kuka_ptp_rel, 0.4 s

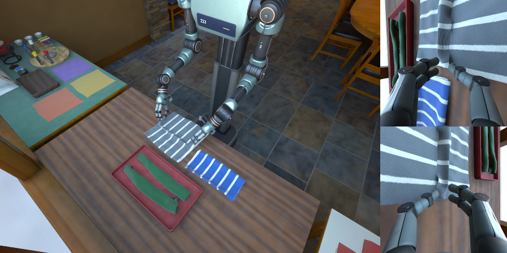R joints -11 -5 89 28 -45 -25, 474 -113 827, 56 39 -73, 79 0 61, 18, tips 0 -18 146, 12 17 147, -12 17 147. L joints -11 0 90 28 -45 -21, 481 158 827, 58 -34 -74, -79 0 -62, 18, tips 0 18 146, 12 -16 147, -12 -17 147. Torso joints 861. Base. Camera 976 508 1724, -49 -38 -78, -62 79 0

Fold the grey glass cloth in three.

R: PTP_REL {A1 -4.16, A2 1.18, A3 8.46, A4 -0.43, A5 -3.96, A6 2.43}
R: GRIP(18.1)
L: PTP_REL {A1 -4.06, A2 1.76, A3 8.44, A4 -0.39, A5 -3.78, A6 3.11}
